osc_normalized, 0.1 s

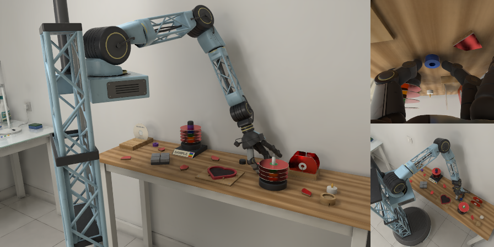R 709 -109 826, 17 -39 -90, 94 34 3, 43, tips 0 -35 176, 30 125 157, 0 31 178, -30 123 157. Camera -195 -1181 1403, 42 87 -25, 90 -44 -3

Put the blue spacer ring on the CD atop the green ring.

[0.000, 0.000, 0.000, 0.000, 0.000, 0.000, 0.44, 0.000, 0.000, 0.000, 0.000, 0.000, 0.000, 0.000, 0.000, 0.000, 0.000, 0.000, 0.000]
